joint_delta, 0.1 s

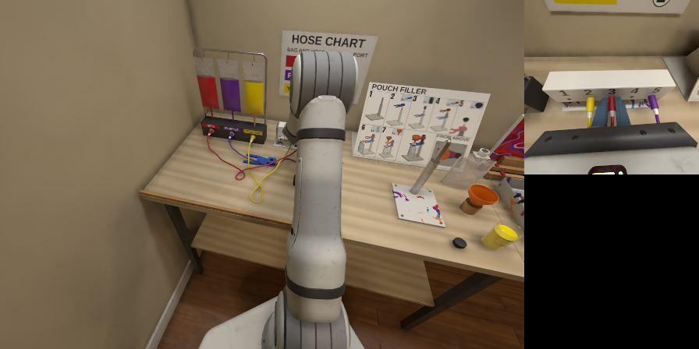R joints 27 35 105 -130 17 -46, 655 -359 86, 57 -53 -63, -62 -78 10, 13. Torso joints 414. Base. Camera -1 116 649, 65 -29 -70, -41 -91 0

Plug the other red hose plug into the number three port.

R500500500488498508515 B500500500
